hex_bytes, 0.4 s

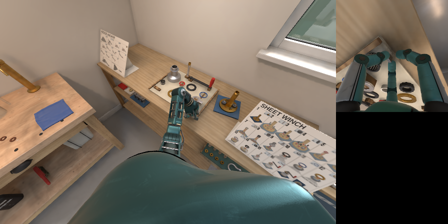R 159 673 439, 13 98 12, -96 10 27, 16, tips 0 -15 152, 16 9 152, -13 7 151. Base. Camera 704, 0 83 56, 100 0 0

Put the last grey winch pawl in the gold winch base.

75273A6407D97BC6EAFED800800800800800800800800800800800800
